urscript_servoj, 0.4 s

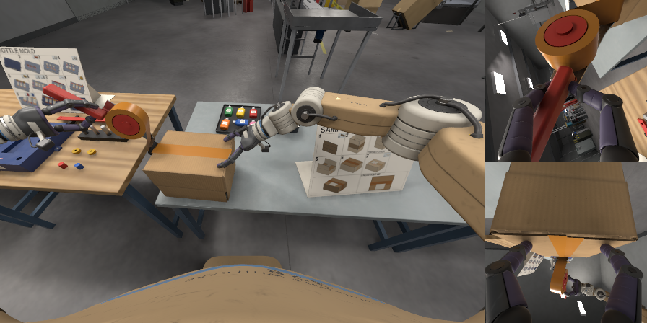R joints 84 13 -96 74 -35 14 -19, 469 67 212, 8 75 -66, -99 10 0, 104, tips 0 -60 146, 0 61 146. L joints 87 81 -106 77 5 48 67, 512 455 337, 69 -69 -22, 3 33 -94, 15, tips 0 10 141, 0 -21 149. Torso joints 534. Base. Head 0 52. Camera 93 3 637, 61 0 -79, 0 -100 0
servoj([1.4610, 0.2269, -1.6726, 1.2981, -0.6099, 0.2384, -0.3297]) # right
rq_move(44) # right
set_thumb([0.000, -0.060, 0.146]) # right
set_index([0.000, 0.061, 0.146]) # right
servoj([1.5164, 1.4159, -1.8548, 1.3416, 0.0889, 0.8327, 1.1618]) # left
rq_move(226) # left
set_thumb([0.000, 0.010, 0.141]) # left
set_index([0.000, -0.021, 0.149]) # left
set_torso([0.534])
set_base([0.000, 0.000, 0.0000])
set_head([-0.0013, 0.9079])

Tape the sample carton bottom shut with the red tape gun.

servoj([1.4535, 0.2219, -1.6814, 1.2951, -0.6124, 0.2263, -0.3321]) # right
rq_move(51) # right
set_thumb([0.000, -0.059, 0.146]) # right
set_index([0.000, 0.058, 0.147]) # right
servoj([1.2736, 1.3271, -1.8429, 1.1990, 0.5697, 0.8926, 1.5370]) # left
rq_move(253) # left
set_thumb([0.000, -0.010, 0.132]) # left
set_index([0.000, 0.027, 0.116]) # left
set_torso([0.533])
set_base([0.000, 0.000, -0.0001])
set_head([-0.0041, 0.9091])
